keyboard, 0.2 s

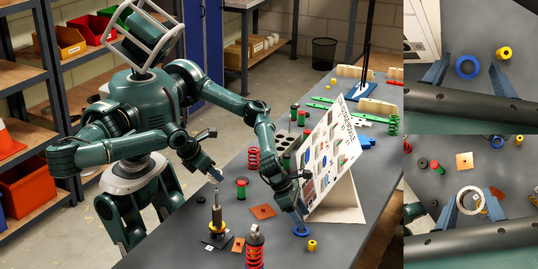R 13 828 1280, 53 80 29, 48 0 -88, 42. L 291 1009 1285, 50 85 -17, -32 0 -95, 67. Base. Camera 1067, -2 48 88, 100 3 0

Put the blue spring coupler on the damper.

R> d4 f2 s14 e1 x4
